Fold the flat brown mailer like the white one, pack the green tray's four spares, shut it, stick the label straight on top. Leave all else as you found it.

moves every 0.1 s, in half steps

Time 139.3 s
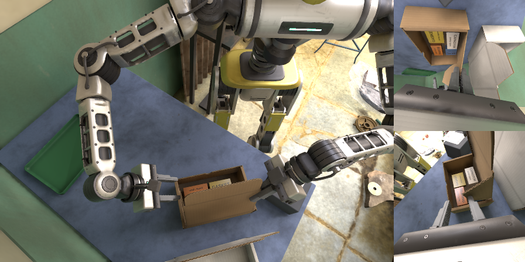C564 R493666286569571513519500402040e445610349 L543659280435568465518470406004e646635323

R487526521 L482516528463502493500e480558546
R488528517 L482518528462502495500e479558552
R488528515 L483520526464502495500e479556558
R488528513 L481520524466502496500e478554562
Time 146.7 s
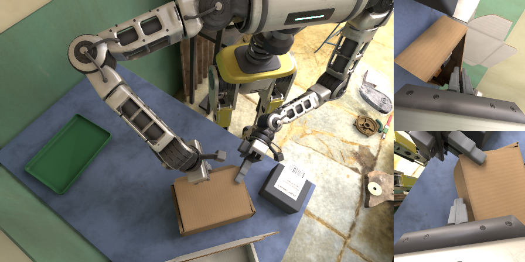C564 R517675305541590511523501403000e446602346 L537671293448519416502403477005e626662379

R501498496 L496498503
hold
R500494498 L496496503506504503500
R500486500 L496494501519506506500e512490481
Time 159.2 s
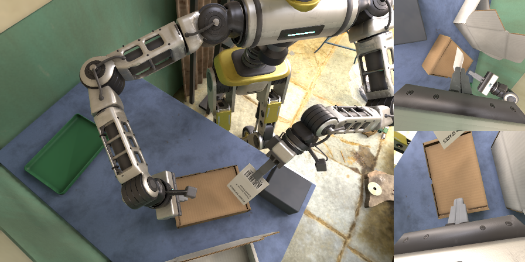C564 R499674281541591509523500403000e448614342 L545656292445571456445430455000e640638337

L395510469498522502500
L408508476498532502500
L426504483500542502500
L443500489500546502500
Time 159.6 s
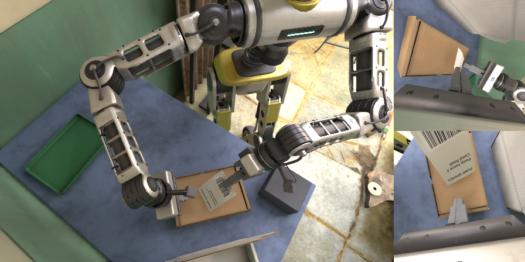C564 R499674281541591509523500403000e448614342 L524657287436571470436429470000e623635333

L456500494500544502500e459474489
L474500497498528502500
hold
hold
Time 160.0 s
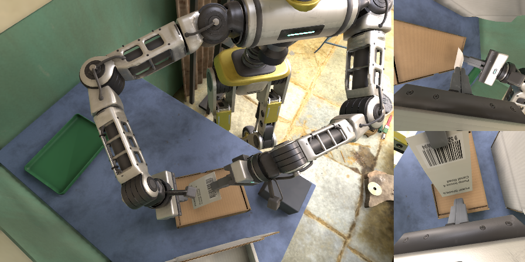C564 R499674281541591509523500403000e448614342 L518657286431570484432429484000e617631331

hold
hold
hold
hold
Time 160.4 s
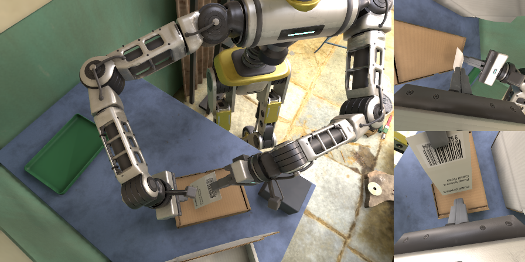C564 R499674281541591509523500403000e448614342 L518657286431570484432429484000e618631331

L502502500
hold
hold
hold
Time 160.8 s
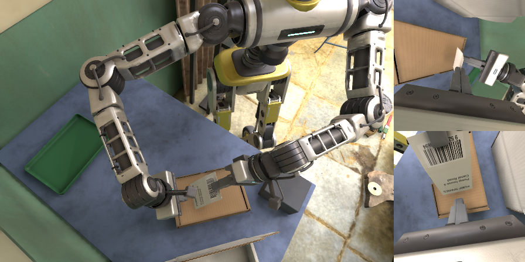C564 R499674281541591509523500403000e448614342 L519657286431570484432429484000e618631331

R504502501500498500500 L498522502
R510502503 L496544501500498500500
R516502504500498500500 L504546502
R520502504 L516534504
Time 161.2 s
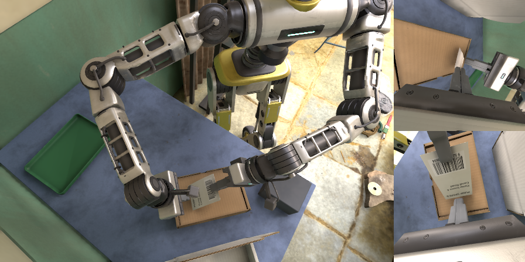C564 R501674282541591510524500403000e448615341 L518664286431570483432429483000e618635333

R524506505 L522532505
R525510507 L520536504
R525516507 L517540506
R523520507 L518542504
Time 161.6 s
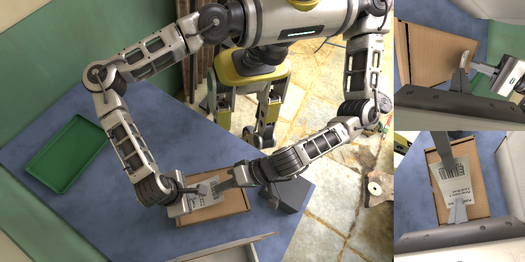C564 R506677283541591510524500403000e449616340 L523672287431570483432429484000e622639335

R516524504 L514540502
R506526501e505504493 L510536501
R500520500 L504522501
R500510500 L502508500500500500510
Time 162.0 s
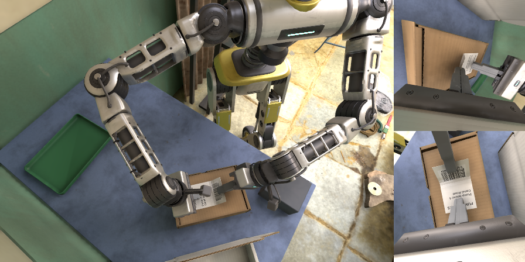C564 R508681284541591510524500403000e450617339 L525678288431570483432428484000e623643337

R500508500 L502502502502500498509
L506498503
L520486504
L541480509e548494500
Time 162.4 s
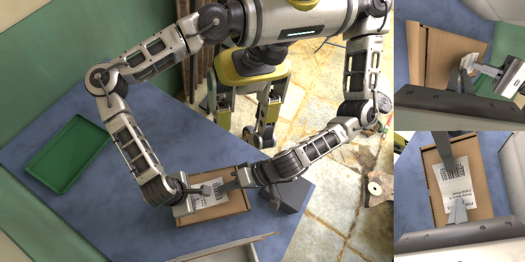C564 R508681283541591510524499403000e450617339 L526678288431570483432429483008e625643337

L569490515e573502511
L582504520e582510522
L557508515e556508519
L520504504
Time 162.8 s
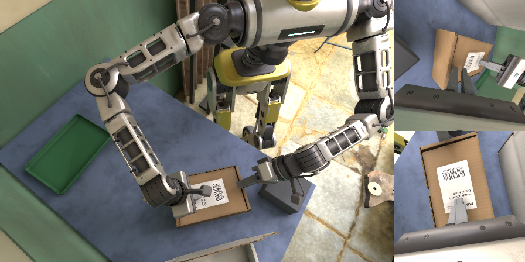C564 R508681283541591510524499403000e450617339 L540677292431570483432429483008e639644340

hold
hold
L500500498
hold
L502508498
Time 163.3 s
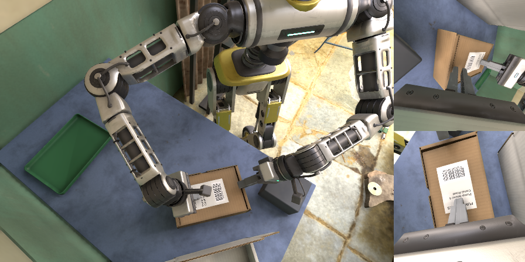C564 R508681283541591510524499403000e450617339 L541677292431570483432429483008e640643340

R502508500 L502522500500498500500
R514510504502498502500 L502526500
R533510508 L502514500
R555510515
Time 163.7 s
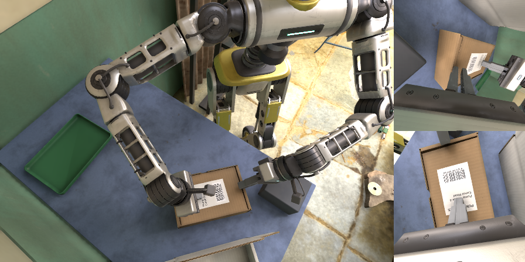C564 R511681284540591510524500403000e451618338 L542679292431570482432429483008e640645342

R564510518
R566510518
R566510518
R566510518
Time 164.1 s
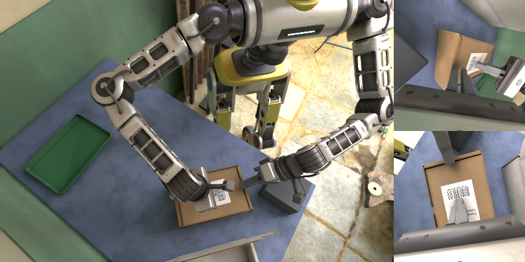C564 R523681287539592510524500403000e453621335 L543679292431570482432429483008e641645342

R564510518
R556510517
R545510512
R533506510
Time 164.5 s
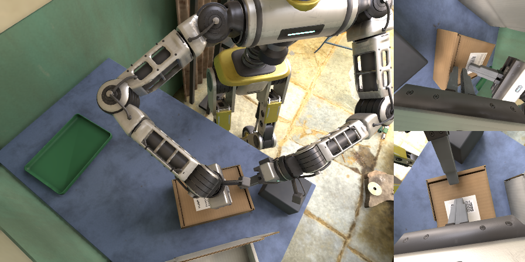C564 R532681289539591510524500403000e457623332 L542680292431571483432429483008e640645341

R517498506
R508492503501500496540
R498490500500500498540
R494500499500500498536 L496508499500500498500
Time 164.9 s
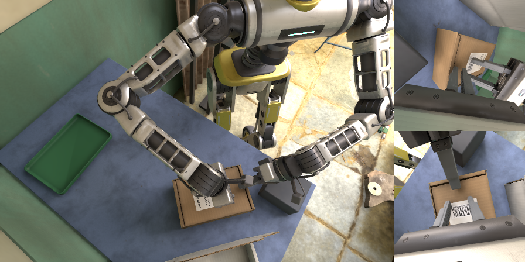C564 R533680290540591510525500403046e457624332 L542680292431570483432429483008e640645342

R494514497
R490518497 L498508500
R481510494
R461510489
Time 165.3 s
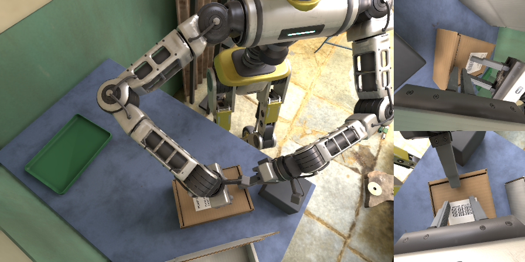C564 R531681289542590510525499403046e456624333 L542680292431570482432429483008e640645341

R441510485
R430510483
R424510480e482478516
R424510480
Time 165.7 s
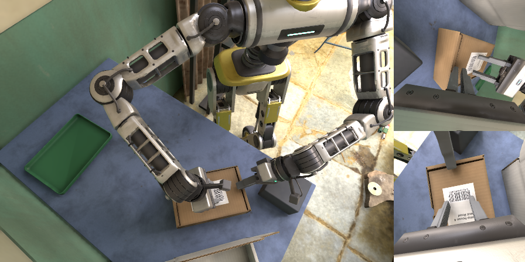C564 R521681287543590510526499403046e452620336 L540680292430569482433428484007e639645341

R424510480
R432512483
R441512485
R457510489
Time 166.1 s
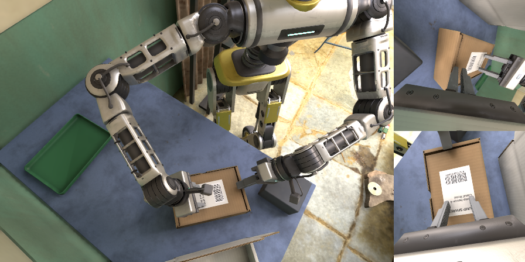C564 R509681283544589510526498404046e450618339 L541680292430569482433428484007e639645341

R469510494
hold
hold
R488510498
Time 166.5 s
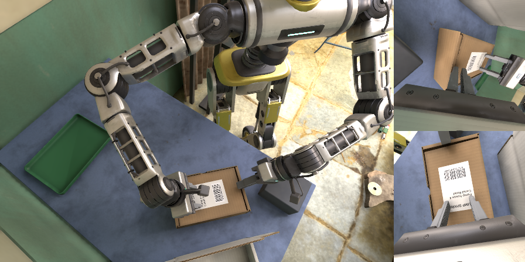C564 R508681283543590510526498403046e450617339 L541679292430569482433428484007e639645341

R488498498 L508500499
R488476498 L508478499
R484446498 L515448506
R468424502 L528422520
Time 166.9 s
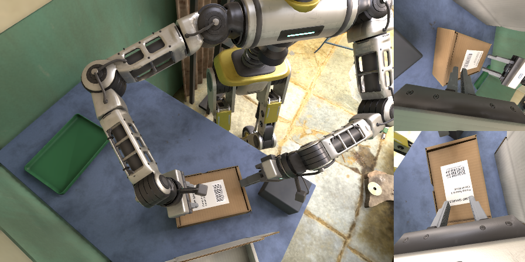C564 R504674283541591510525500403046e449615340 L543672293431571483431429483008e641643340

R449418506500500502540 L543420530500500500540
R434424508500500500540 L554424537500500500540e560468508
R435436506502500500539 L554436537500500500540
R445448505 L547448530502500500540
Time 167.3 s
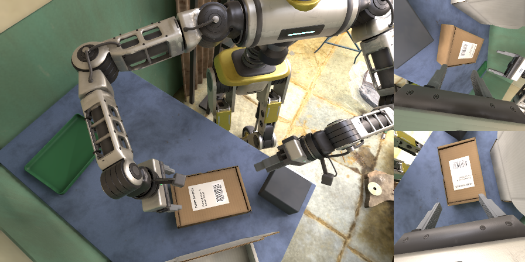C564 R491658284541591510525500403100e445608346 L554657301431571482432429483072e653637342

R463466503 L532466520502502500540
R482484502 L513484510500502500513
hold
hold
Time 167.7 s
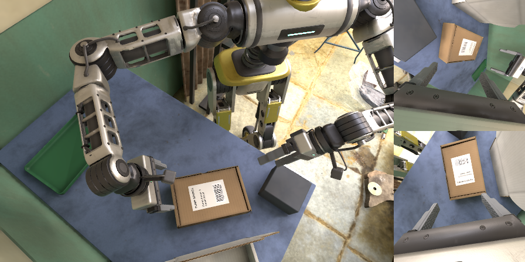C564 R487655285541591511525500403100e444606348 L557653302431571483431429483100e657635343

hold
hold
hold
hold
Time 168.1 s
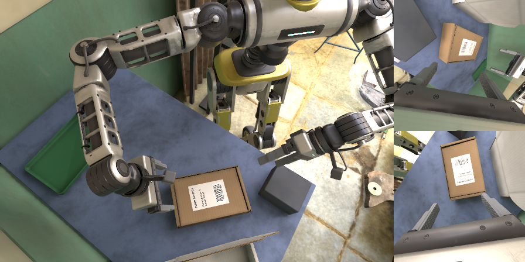C564 R488655285541591511525500403100e444606348 L557653302431571483431429483100e657635343

hold
hold
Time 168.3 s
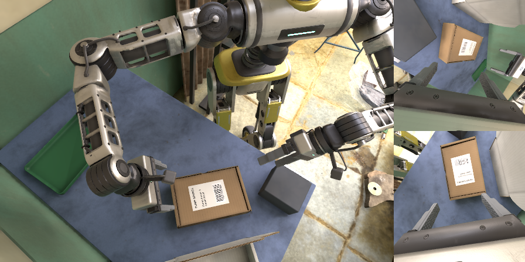C564 R488655285541591511525500403100e444606348 L557653302431571483431429483100e657635343

hold
hold
L502500500
done
